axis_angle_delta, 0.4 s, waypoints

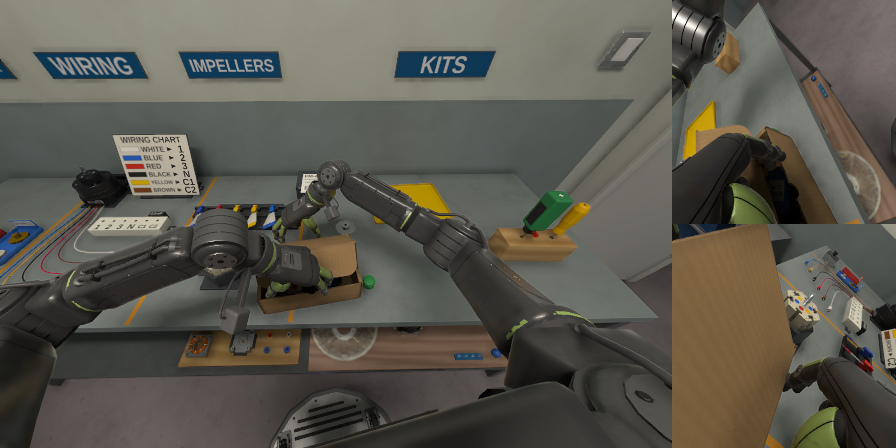R 530 -1 74, 0 0 -100, 7 100 0, 96, tips 15 -11 123, 24 95 127, 6 104 125, -10 41 66, -21 39 60. L 340 15 129, 16 12 -98, 1 99 13, 96, tips 15 10 123, 24 -104 125, 6 -104 126, -10 -40 66, -22 -39 60. Base. Head -12 46. Camera 103 -16 567, 68 -14 -72, -21 -98 0

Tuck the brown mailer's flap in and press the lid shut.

right position: -0.2 0.0 -0.1; rotation: -0.64 0.14 0.75 0.4; gripper: 9.5; thumb: 0.0 0.0 0.0; index: 0.1 0.0 0.0; middle: 0.0 0.0 0.0; little: -0.1 0.0 0.0
left position: -2.9 0.0 2.2; rotation: -0.16 0.99 -0.02 6.9; thumb: 0.0 -0.1 0.0; index: 0.0 0.0 0.0; middle: 0.1 -0.1 -0.1; ring: 0.0 0.0 0.0; little: 0.0 0.0 -0.1
base: 0.0 0.0 0.0
